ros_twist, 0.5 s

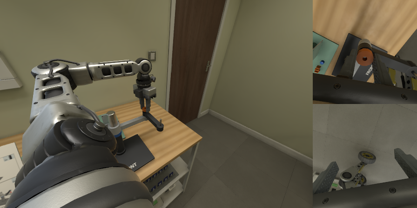R 100 -499 792, 0 0 -100, -87 -50 0, 110. L 308 482 1005, -1 0 -100, 24 -97 0, 31. Base. Head 55 30. Camera 92 74 1293, 50 71 -50, 82 -57 0

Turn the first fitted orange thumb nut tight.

right_twist: {linear: {x: 0.000, y: 0.000, z: 0.000}, angular: {x: 0.00, y: 0.00, z: 0.00}}
right_gripper: {position: 0.110}
left_twist: {linear: {x: 0.000, y: 0.000, z: 0.000}, angular: {x: 0.01, y: 0.00, z: 0.79}}
left_gripper: {position: 0.047}
cmd_vel: {linear: {x: 0.000, y: 0.000}, angular: {z: 0.000}}
head: {pan: 0.00, tilt: 0.00}
